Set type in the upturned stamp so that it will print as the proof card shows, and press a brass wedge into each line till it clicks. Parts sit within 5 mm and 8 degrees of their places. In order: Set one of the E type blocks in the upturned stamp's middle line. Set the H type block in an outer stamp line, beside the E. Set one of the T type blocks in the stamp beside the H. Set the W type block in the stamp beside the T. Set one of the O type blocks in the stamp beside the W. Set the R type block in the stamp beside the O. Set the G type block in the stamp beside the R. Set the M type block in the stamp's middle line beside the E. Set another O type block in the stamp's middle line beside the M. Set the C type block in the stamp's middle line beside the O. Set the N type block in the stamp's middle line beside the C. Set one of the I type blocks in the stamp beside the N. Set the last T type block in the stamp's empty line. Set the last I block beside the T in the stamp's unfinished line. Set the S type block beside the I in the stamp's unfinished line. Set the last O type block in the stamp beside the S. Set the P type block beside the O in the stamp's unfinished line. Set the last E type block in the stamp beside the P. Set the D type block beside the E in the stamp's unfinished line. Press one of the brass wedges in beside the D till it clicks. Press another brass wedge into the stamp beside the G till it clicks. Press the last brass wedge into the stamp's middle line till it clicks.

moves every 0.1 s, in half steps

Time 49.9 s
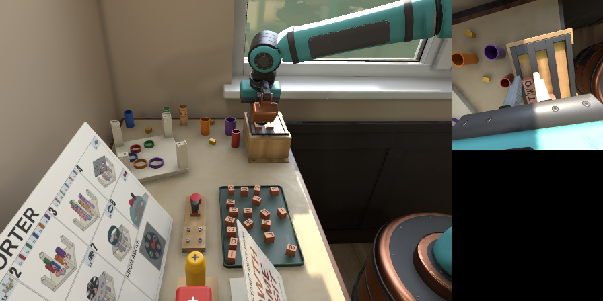C534 R527618471499597524600500505024

R502474494
R501454482
R493450450498506502500
R483464413494512502503
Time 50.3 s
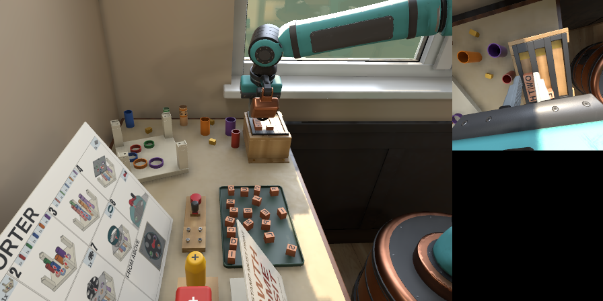C534 R526613469499597524600500505024

R472490379492516504500
R466512355488518504500
R462526344488520504500
R462534339486522502500
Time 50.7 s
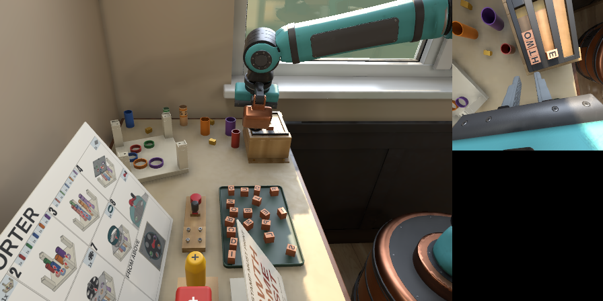C534 R521613447499598519600502495027

R463536338486522503500
R464536336486522503500
R464536337486522504500
R463536338484522502500
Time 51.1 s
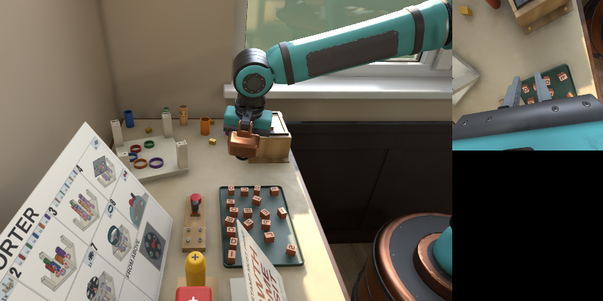C534 R514619421499599512598503482027

R462536338484522501500
R463536342486522501500
R465536352486520501500
R471536369488516501500
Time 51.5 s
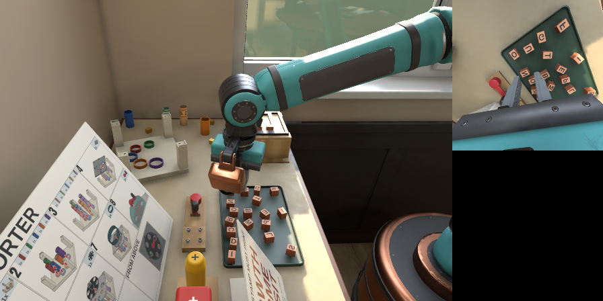C534 R509625398500600506596502471027

R478538404490512501500
R487538437494508500500
R493528469
hold
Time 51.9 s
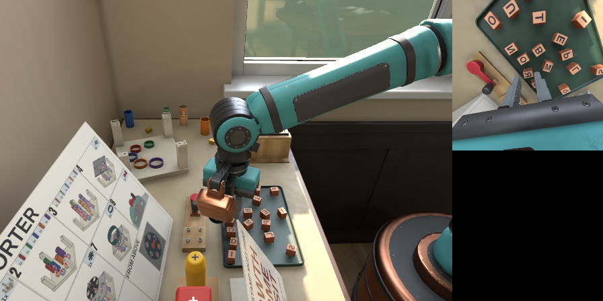C534 R505631382500600501593500464027

R500502496
hold
hold
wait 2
R501496504
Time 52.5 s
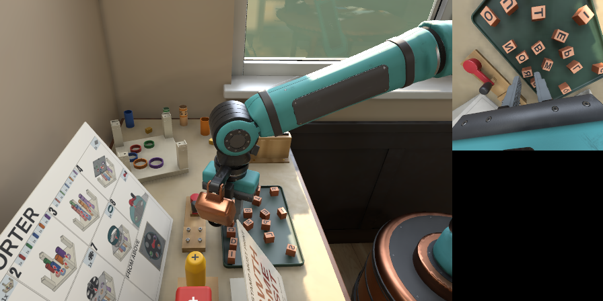C534 R505633381500600500593500464027

hold
hold
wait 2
R502506499
R504514499
